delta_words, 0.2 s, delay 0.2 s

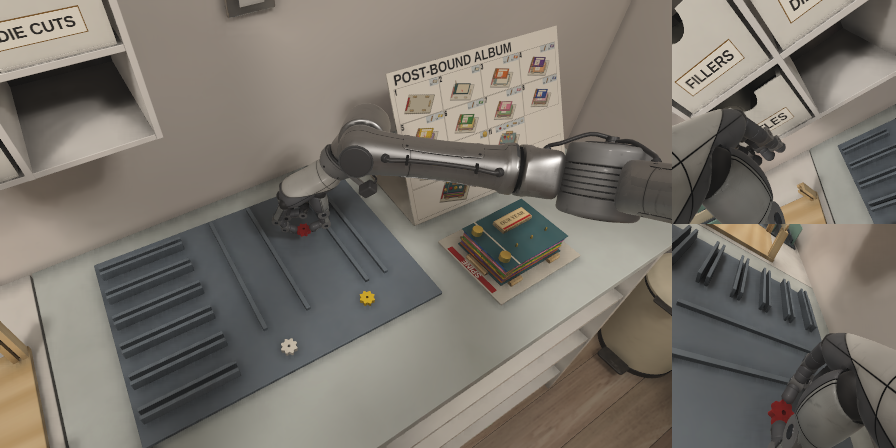R -59 646 575, 0 100 0, -100 0 -10, 9, tips 17 33 122, 18 70 123, 7 47 74, -11 45 66. L -337 307 265, 0 100 0, 65 0 -76, 104, tips 9 10 133, 25 -112 135, 7 -113 135, -11 -113 131. Base. Camera 1473, 0 74 67, 100 0 0

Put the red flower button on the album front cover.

R up 3 away 1 tipaway 0 close 4t500503499i500497500m500500500r500500500 L right 0 B500500500
